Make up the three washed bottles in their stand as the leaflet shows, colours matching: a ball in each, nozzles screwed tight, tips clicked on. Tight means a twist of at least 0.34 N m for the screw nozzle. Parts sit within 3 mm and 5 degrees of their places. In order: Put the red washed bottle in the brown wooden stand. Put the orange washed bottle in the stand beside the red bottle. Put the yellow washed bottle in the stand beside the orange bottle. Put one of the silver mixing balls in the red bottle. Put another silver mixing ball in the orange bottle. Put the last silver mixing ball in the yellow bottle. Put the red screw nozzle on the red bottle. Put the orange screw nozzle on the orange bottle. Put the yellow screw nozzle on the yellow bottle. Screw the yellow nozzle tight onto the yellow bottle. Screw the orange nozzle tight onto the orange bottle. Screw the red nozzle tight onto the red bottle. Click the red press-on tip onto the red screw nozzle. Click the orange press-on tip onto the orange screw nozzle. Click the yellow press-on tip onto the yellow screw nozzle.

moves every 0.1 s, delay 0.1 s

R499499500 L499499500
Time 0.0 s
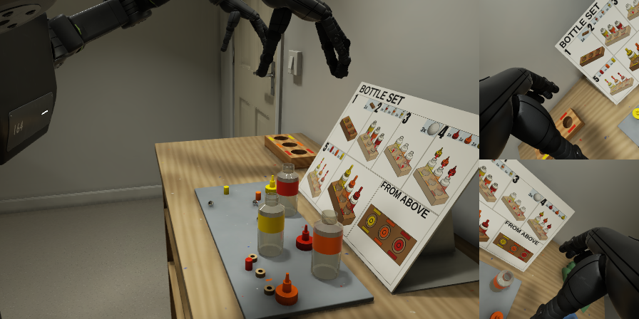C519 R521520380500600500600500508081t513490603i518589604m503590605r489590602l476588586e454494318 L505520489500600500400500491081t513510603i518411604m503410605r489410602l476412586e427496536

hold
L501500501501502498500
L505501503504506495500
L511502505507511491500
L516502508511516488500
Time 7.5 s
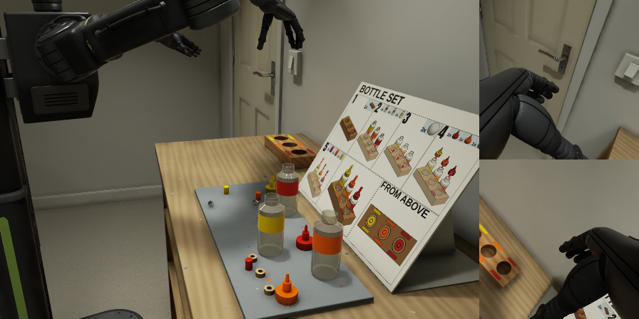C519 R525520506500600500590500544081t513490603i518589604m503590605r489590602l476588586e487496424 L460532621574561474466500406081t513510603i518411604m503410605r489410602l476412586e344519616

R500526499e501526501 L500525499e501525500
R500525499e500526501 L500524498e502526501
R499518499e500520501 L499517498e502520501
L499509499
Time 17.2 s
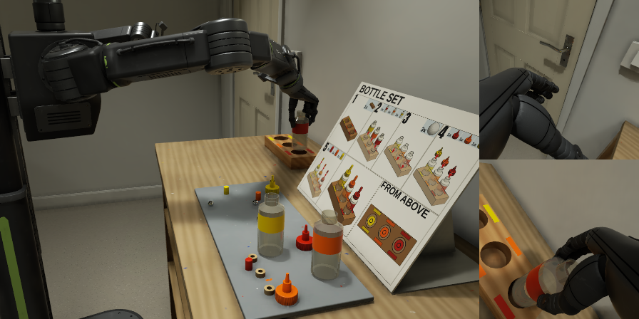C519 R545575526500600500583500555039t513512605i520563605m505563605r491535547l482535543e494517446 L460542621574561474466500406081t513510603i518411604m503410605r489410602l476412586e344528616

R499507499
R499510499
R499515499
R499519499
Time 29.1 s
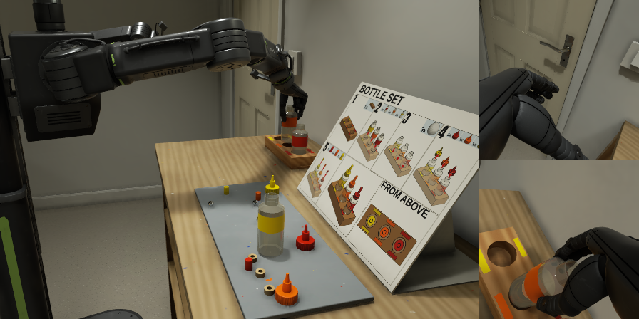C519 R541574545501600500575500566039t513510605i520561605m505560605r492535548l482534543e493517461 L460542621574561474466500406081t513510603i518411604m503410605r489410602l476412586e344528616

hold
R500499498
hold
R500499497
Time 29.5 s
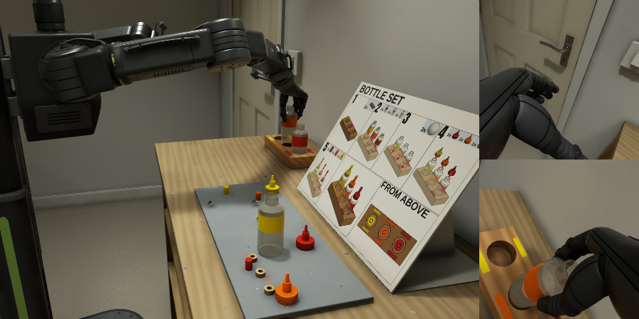C519 R541574545501600500575500566039t512509605i520561605m506560605r492535547l482535543e493517461 L460542621574561473466500406081t513510603i518411604m503410605r489410602l476412586e344528616

hold
hold
hold
R500501499
R501503499499500499500
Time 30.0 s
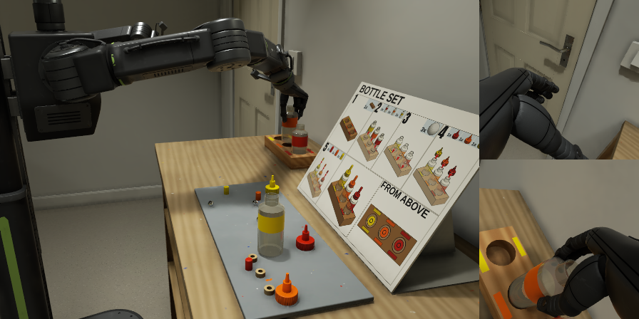C519 R541575545501600500575500566039t512509605i520561605m506560605r492535547l482535543e493517461 L460542621574561473466500406081t513510603i518411604m503410605r489410602l476412586e344528616

R501505499t502520497m499489496r499501500
R500507499
R499512499
R499517498500500499500
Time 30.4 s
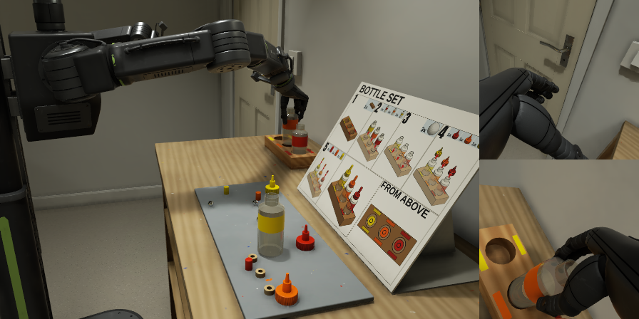C519 R541577545502600499575500566039t513509605i520561605m506560605r491536547l482535543e493518462 L460542621574561473466500406081t513510603i518411604m503410605r489410602l476412586e344528616

R499520498
R499520498
R499514499
hold
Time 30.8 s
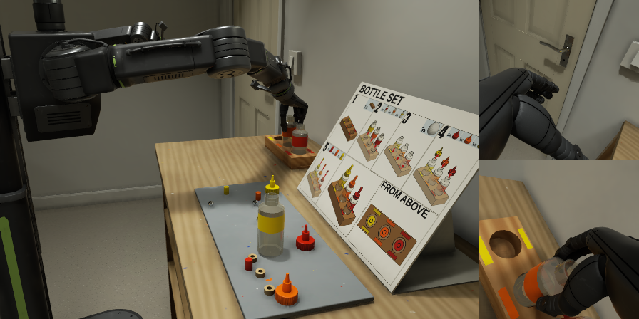C519 R541583545502600498575499566039t513509605i520561605m506560605r491536547l482535543e494521462 L460542621574561473466500406081t513510603i518411604m503410605r489410602l476412586e344528616

hold
hold
Rt501515498i499493499m499492497
R500500499500499500500t500505500i500498500m500497499
Rt500499500i500501500m500501500
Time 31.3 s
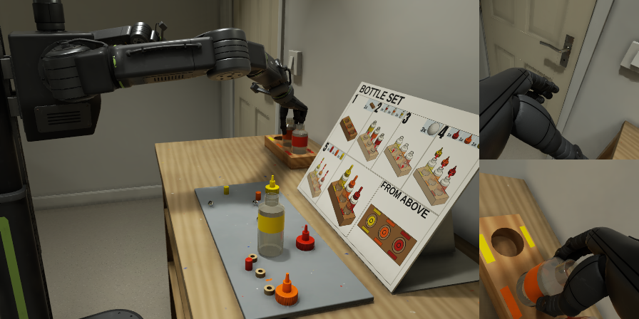C519 R541584545502600499575499566040t513509605i520562605m505560605r491536547l482535543e494522462 L460542621574561474466500406081t513510603i518411604m503410605r489410602l476412586e344528616

R499497499t500499500i500501500
R499486498t500499500i500502500m500502500
R499471496t500498500i500503500m500502500e499485497
R498457488t500495500i500507500m500507500r500499501l500500501e498475487
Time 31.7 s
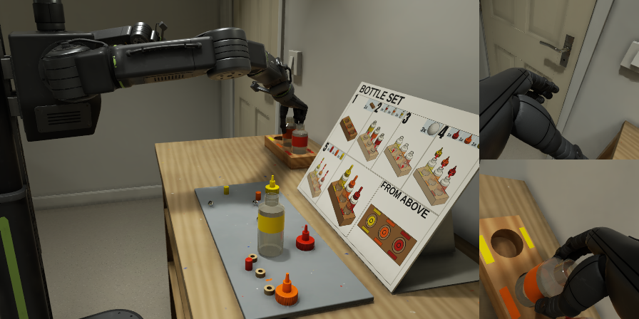C519 R541580545502600498575499566044t513506605i521564605m506563605r491536547l482535543e494520462 L460542621574561473466500406081t513510603i518411604m503410605r489410602l476412586e344528616

R495452476t500493500i500512500m500513500r500500503
R492461458t500496500r500499504l500499503
R489475443500500501500t499500500l501498505
R488487434t500502500i499501500r501498504
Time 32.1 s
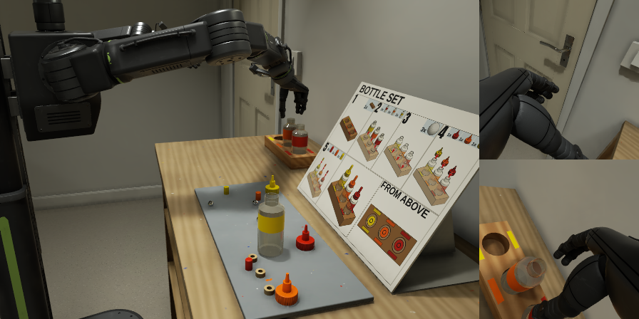C519 R539567534503600499575499566061t513501605i521575605m506575605r491535551l482534546e493512449 L460542621574561473466500406081t513510603i518411604m503410605r489410602l476412586e344528616

R487493430r500499504l500500503
R486496429t500501500r500499503l500500501e486499433
R486497429500500501500l500500501e482503434
R485497429r500500501e477505435
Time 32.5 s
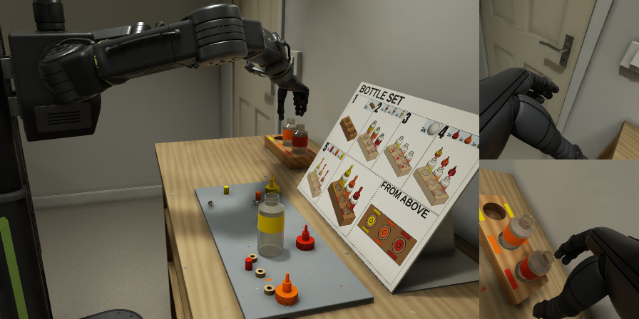C519 R535565511503600499575498566060t513503605i520575606m506575605r491534555l482533549e489511426 L460542621574561473466500406081t513510603i518411604m503410605r489410602l476412586e344528616

R486497429l501500501e473510436
R486497429500500502500e469513439
R486498429
R486498429
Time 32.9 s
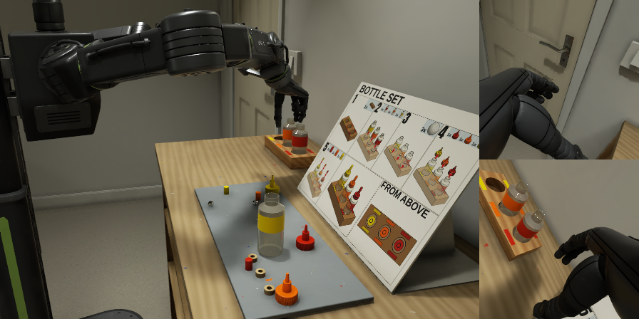C519 R531564485502600500575499566060t513503605i520575606m506575605r491534555l482533550e480515405 L460542621574561473466500406081t513510603i518411604m503410605r489410602l476412586e344528616

R486498429
R486497430
R486497430
R486497430
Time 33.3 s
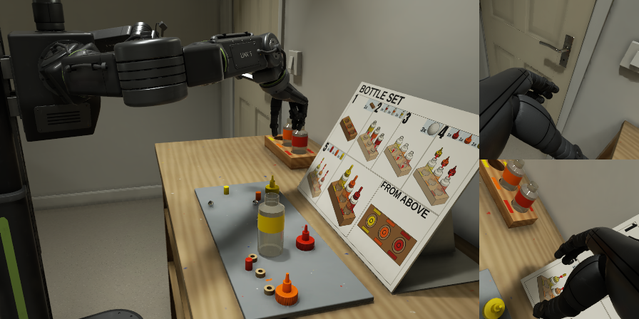C519 R526563462502600500575499566060t513503605i520575606m506576605r491534555l482533550e465524389 L460542621574561473466500406081t513510603i518411604m503410605r489410602l476412586e344528616

R486498429
R486498429500500501500
R486497429e455533480
R486497429e459530485
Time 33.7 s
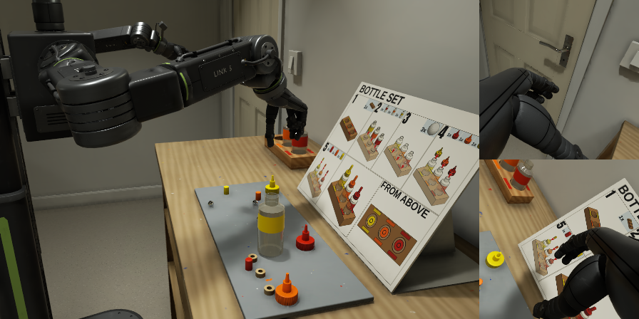C519 R522562439501600501575499566060t513503605i520575606m506576605r491534555l482533550e450535379 L460542621574561473466500406081t513510603i518411604m503410605r489410602l476412586e345528616

R486498430e461522488
R486498430e464510490
R486498430499500501500e464499490
R486502433e466491491
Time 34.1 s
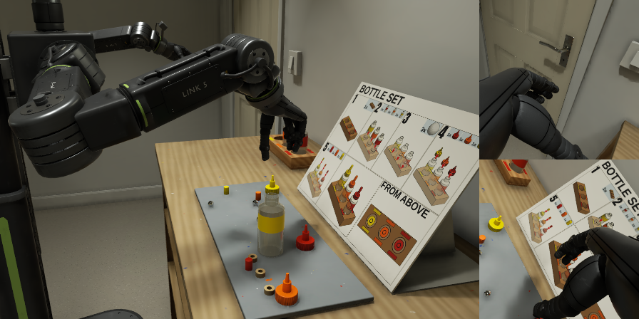C519 R519562420501600501575499566060t513503605i520575606m506576605r491534555l482533550e437540375 L460542621574561473466500406081t513510603i518411604m503410605r489410602l476412586e345528616

R487507439e471488493
R491516457499500501500e477490495
R495522476e485494497
R497519490e493500499
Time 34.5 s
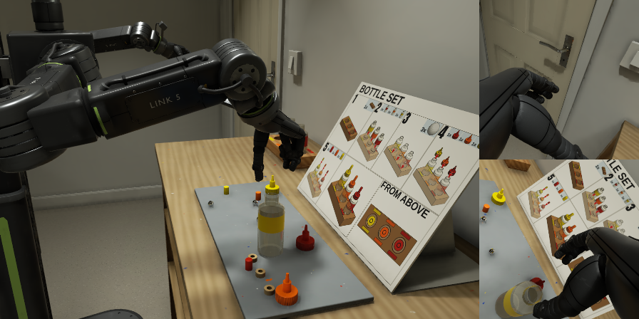C519 R516566404500600501575499566060t513503605i520575606m506576605r491534555l482533550e429537374 L460542621574561474466500406081t513510603i518411604m503410605r489410602l476412586e345528616

Re498502500
R499504499
hold
hold
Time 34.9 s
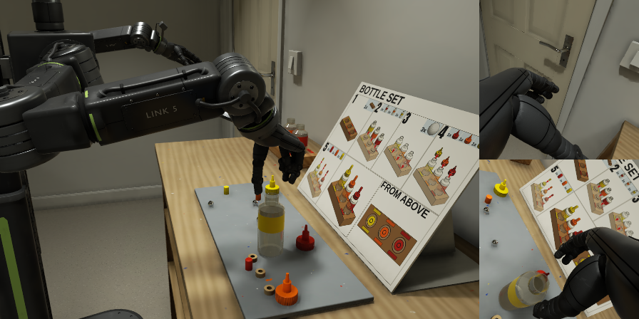C519 R516569403500600500575500566060t513503605i520575606m506576605r491534555l482533550e428538373 L460542621574561474466500406081t513510603i518411604m503410605r489410602l476412586e345528616

hold
R499499500
hold
R499499501
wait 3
R498507501
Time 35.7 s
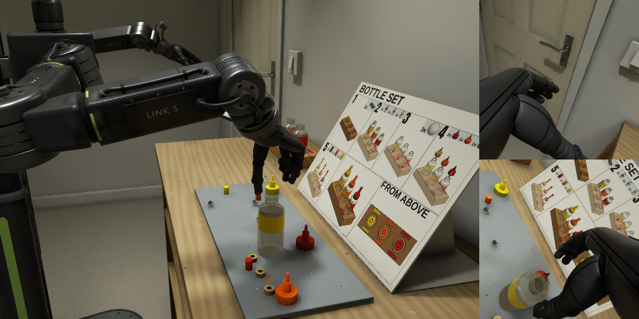C519 R516569403500600500575500566060t513503605i520575606m506576605r491534555l482533550e428537373 L460542621574561474466500406081t513510603i518411604m503410605r489410602l476412586e345528616

R497515501500501499500
R497523501
R497526500
R498529500
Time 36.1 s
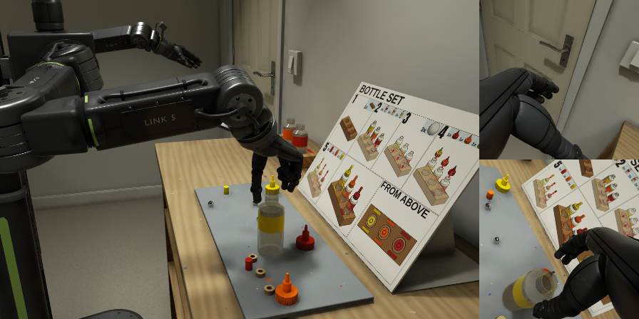C519 R515575404500600500575500566060t513503605i520575606m506576605r491534555l482533550e427538373 L460542621574561474466500406081t513510603i518411604m503410605r489410602l476412586e345528616

R499529500
R499522500
hold
hold
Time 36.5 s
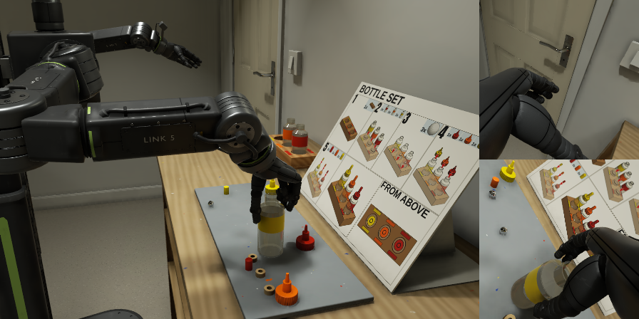C519 R515583404500600500575500566060t513503605i520575606m506576605r491534555l482533550e426538373 L460542621574561474466500406081t513510603i518411604m503410605r489410602l476412586e345528616

hold
hold
Rt500502500i500498500m500497500
Rt500504500i500496500m500495500
Rt500504500m500495500
